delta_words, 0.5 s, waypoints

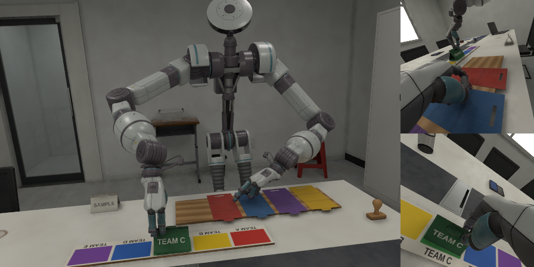R -159 482 786, -1 99 11, 4 11 -99, 1, tips 22 46 154, 30 67 155, 6 68 154. L 185 550 1093, -41 91 8, 67 24 70, 0, tips 44 -96 117, 40 -136 150, 7 -50 81. Base. Camera 564, -1 21 98, 100 6 0

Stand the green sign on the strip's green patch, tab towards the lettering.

R down 6 away 1 tipaway 0 open 2t500499500i500501500m500501500 L right 0 tipaway 0 open 1t501500500i500500500m500500500 B500500500
